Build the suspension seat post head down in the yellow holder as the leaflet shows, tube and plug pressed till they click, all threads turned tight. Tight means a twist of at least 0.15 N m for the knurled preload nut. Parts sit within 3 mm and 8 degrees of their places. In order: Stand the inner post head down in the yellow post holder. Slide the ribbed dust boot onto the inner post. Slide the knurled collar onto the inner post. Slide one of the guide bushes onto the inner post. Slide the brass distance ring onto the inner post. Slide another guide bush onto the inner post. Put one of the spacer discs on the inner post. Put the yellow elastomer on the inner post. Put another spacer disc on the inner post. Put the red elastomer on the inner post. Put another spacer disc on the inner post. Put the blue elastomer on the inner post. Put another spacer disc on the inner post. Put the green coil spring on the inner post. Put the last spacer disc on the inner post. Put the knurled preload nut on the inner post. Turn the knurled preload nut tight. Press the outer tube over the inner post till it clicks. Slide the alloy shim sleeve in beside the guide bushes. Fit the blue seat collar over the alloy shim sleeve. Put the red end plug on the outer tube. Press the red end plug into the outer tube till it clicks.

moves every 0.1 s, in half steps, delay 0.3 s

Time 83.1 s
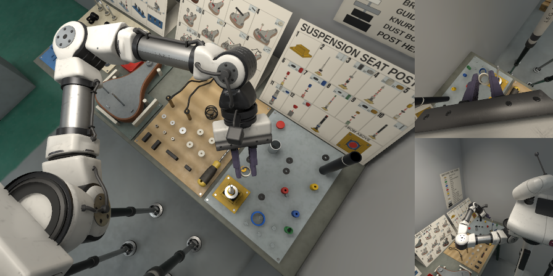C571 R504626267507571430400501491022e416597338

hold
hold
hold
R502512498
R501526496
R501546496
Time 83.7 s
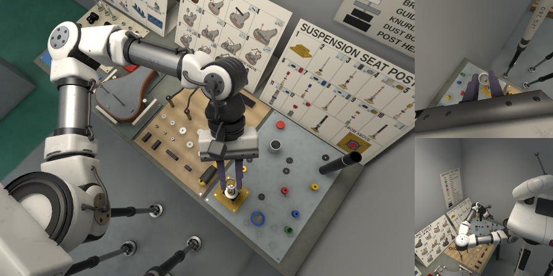C571 R499625263503571430400500495022e415598338

R502560500
R500572500
R500574500e494530501
R500574500
R500574502
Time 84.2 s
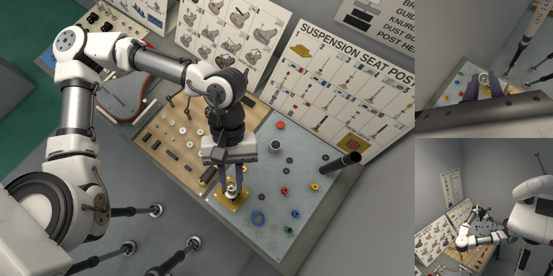C571 R499635262503571429400500495022e415604338

R500574502
R500570500e500528498
R500556500e502520498
R500540500e498510500
R498530500
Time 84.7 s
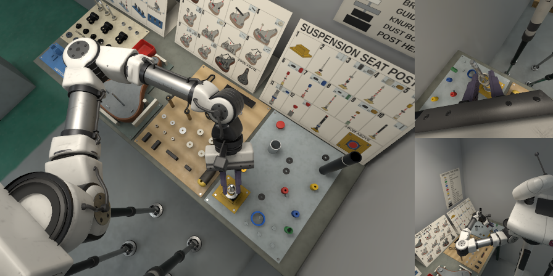C571 R499654262503570429400500495022e414613338

R498526500
R500524500
R500526500
R500516500
R500506500
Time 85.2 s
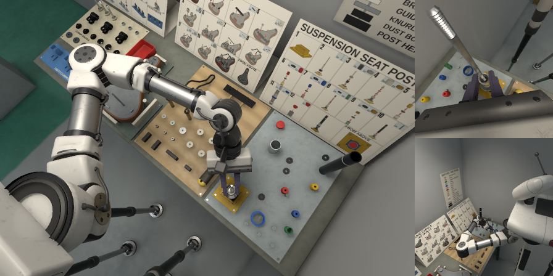C571 R499663262504571429400500495022e414616338

hold
hold
R500504500500500500515
hold
hold
hold
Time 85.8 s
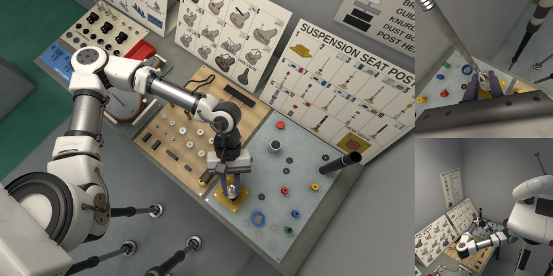C571 R499666262504570429400500495022e414617338

hold
hold
hold
hold
hold
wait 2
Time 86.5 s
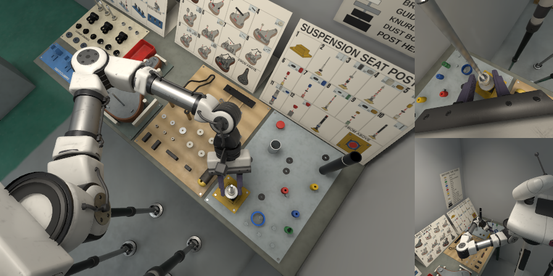C571 R499666262504570429400500495037e414617338

hold
R500500512
R501502528502500500500
R509508547504500501500
R517514560506502501500
R532522555508502501500
R548528538512500500497
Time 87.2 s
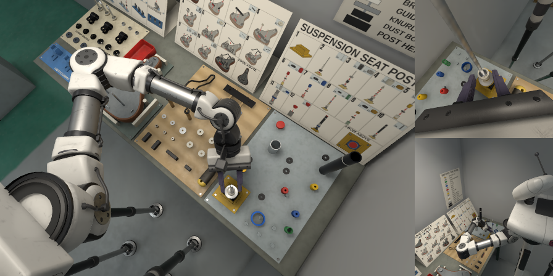C571 R499667267504571430400500495037e413617338

R562534507516496501500e570484506
R574536481520494500500e586476505
R573540454522494500500
R567544441522496500500
R552550438520498500500
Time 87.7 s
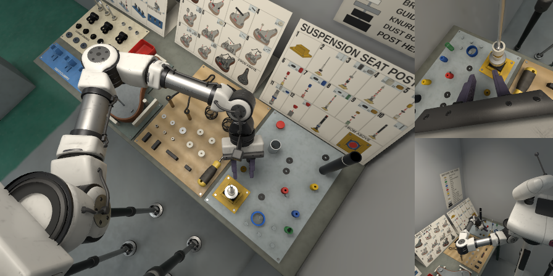C571 R512674273503579439400500494034e426615339

R535552445516502501500
R518544462512504500500e558500485
R509532480e535498490
R503516493504500499500e513500496
Re502500500
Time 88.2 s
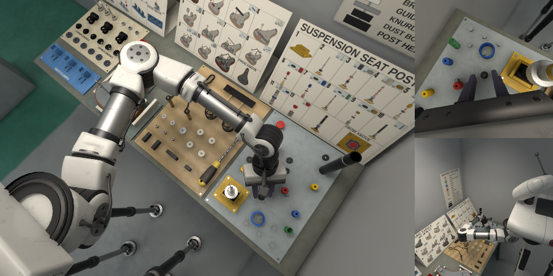C571 R524686260502588452400499494034e449613335

hold
hold
R500514500
R500528502
R498536500
